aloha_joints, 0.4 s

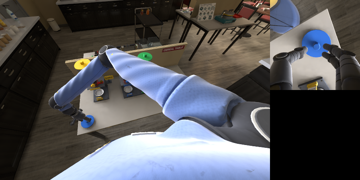R joints 79 -21 -119 83 -64 -7 136, 478 370 70, 0 0 -100, 50 86 0, 48, tips 0 -36 176, 15 35 178, -15 35 178. Torso joints 867. Base. Head -15 56. Camera 126 -18 930, 54 -14 -83, -26 -97 0
[1.387, -0.375, -2.084, 1.448, -1.115, -0.124, 2.368, 0.31, 0.000, -0.036, 0.176, 0.015, 0.035, 0.178, -0.015, 0.035, 0.178, 0.867, 0.000, 0.000, 0.000, -0.261, 0.977]

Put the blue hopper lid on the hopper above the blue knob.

[1.300, -0.357, -2.044, 1.389, -1.161, -0.190, 2.296, 0.15, 0.000, -0.023, 0.176, 0.015, 0.022, 0.178, -0.015, 0.020, 0.178, 0.868, 0.000, 0.000, 0.000, -0.260, 0.977]
